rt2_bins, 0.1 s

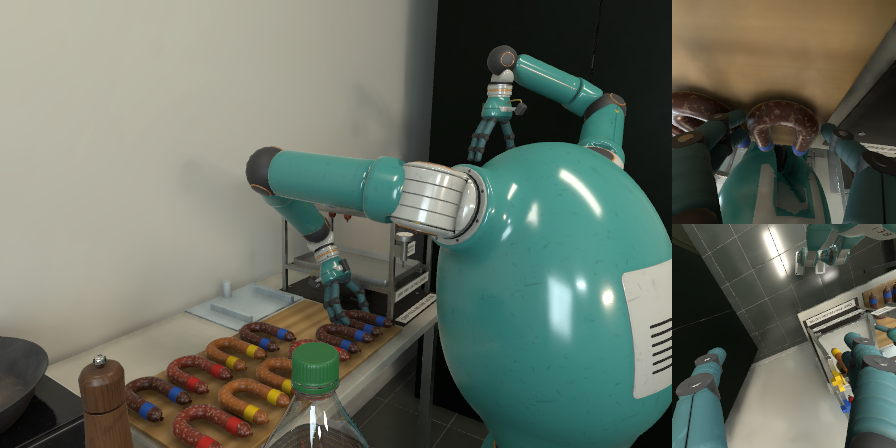R 329 -278 402, 0 0 -100, 0 100 0, 126, tips 0 -75 146, 12 74 147, -12 74 147. L 366 137 30, -56 -13 -82, 34 -94 -9, 82, tips 0 50 145, 12 -49 146, -12 -49 146. Base. Camera -476 757 504, 81 -54 -23, -55 -83 1

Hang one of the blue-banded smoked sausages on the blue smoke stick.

0 128 128 128 128 128 128 0 128 128 128 128 128 128 128 128 128 128 128 128 128 128 128 106 128 128 128 128 128 128 128 128 128 128 128 128
